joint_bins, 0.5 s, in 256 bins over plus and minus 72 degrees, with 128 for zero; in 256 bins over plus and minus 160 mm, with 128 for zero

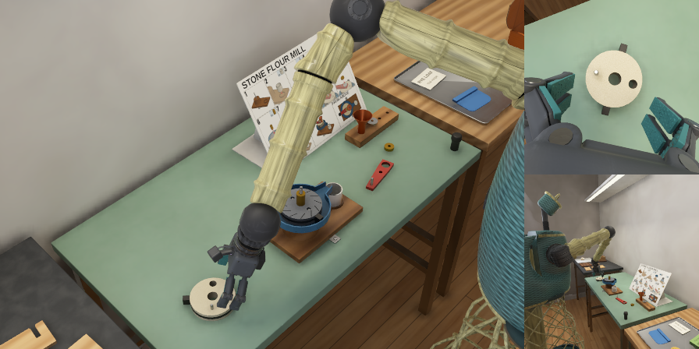R joints 109 -8 47 96 81 37 79, 680 270 65, 31 18 -93, 52 -85 0, 112. Torso joints 735. Base. Camera 116 1023 1299, 38 -62 -69, -87 -49 -3

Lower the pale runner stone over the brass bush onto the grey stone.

120 124 125 118 128 126 124 255 128 128 128 128
